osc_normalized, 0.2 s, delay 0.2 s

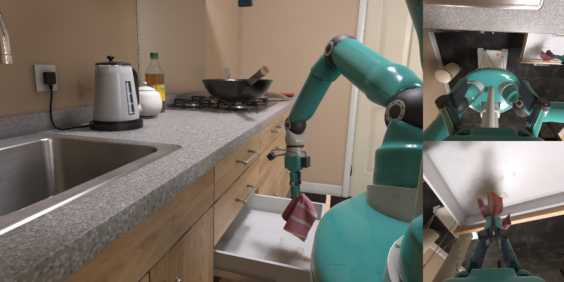R 316 -562 698, -7 10 -99, -28 -96 -8, 2. L 371 -8 1215, 0 0 -100, 0 -100 0, 96. Camera 206 532 1103, 35 -91 -21, -93 -36 0

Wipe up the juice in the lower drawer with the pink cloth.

[0.006, 0.260, 0.103, -0.006, 0.047, -0.107, 1.00, 0.000, 0.000, 0.000, 0.000, 0.000, 0.000, -1.00]
